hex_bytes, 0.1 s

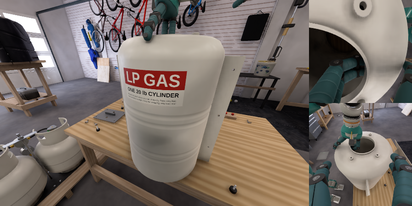R 199 -138 316, -78 53 34, 42 3 91, 126, tips 0 -75 146, 12 74 147, -12 74 147. L 24 -6 336, -8 98 -17, -41 -19 -89, 63, tips 0 96 132, 12 15 123, -12 16 123. Base. Head 36 26. Camera 1075, 0 44 90, 100 0 0

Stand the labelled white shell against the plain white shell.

8008008008008008000008008008008008008008008008007FF8067E280080080085A800800800800800800800800800800800800800800
